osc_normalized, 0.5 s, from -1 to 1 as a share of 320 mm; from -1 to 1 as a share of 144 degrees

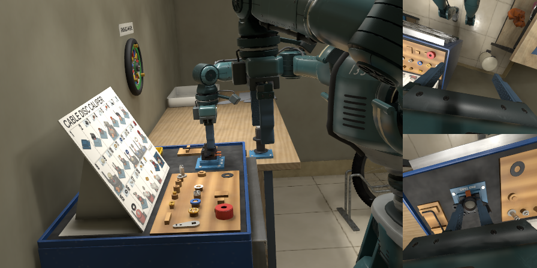R 411 -411 70, 0 0 -100, 7 100 0, 32. L 326 183 263, 0 0 -100, 0 100 0, 110. Base. Camera 419 953 466, 1 -97 -26, -100 1 -8

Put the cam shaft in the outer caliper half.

[0.006, 0.007, 0.066, 0.000, 0.000, 0.000, 0.42, 0.000, 0.000, 0.000, 0.000, 0.000, 0.000, -1.00, 0.000, 0.000, 0.000]
